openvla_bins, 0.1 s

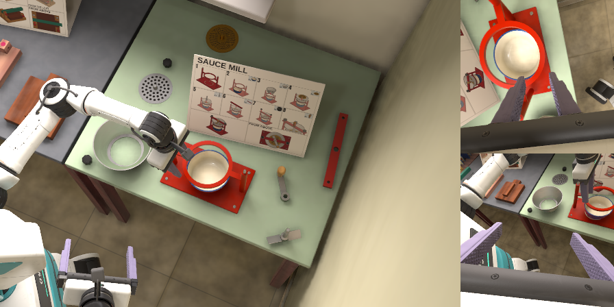R -298 219 1252, -18 -44 88, 94 17 28, 128. L -138 33 1564, 16 38 91, -47 84 -26, 44. Base. Camera 1651, 2 -35 -94

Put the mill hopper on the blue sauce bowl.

128 128 128 128 128 128 255 113 132 124 137 121 119 88 128 128 128
